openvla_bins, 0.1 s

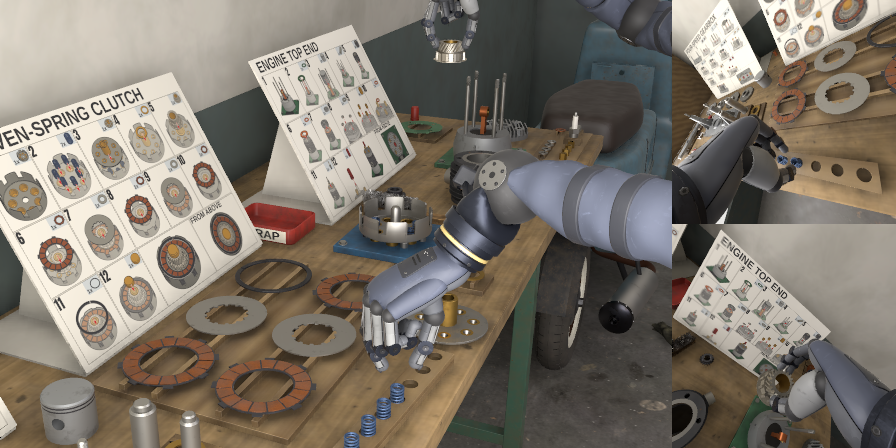R 211 -337 1551, 0 93 37, -93 -13 34, 38, tips 14 19 124, 24 72 125, 6 73 125, -10 43 56, -22 42 51. L 67 143 897, 1 93 38, 100 -5 9, 10, tips 15 -29 124, 15 -65 126, 6 -43 74, -10 -41 66, -21 -39 60. Base. Camera 532, 0 -93 -37

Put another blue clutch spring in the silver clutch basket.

128 128 128 128 128 128 63 128 128 128 128 128 128 128 128 128 128 128 128 128 128 128 128 133 129 128 127 130 28 128 128 128 128 128 128 128 128 128 128 128 128 128 128 128 128 128 128
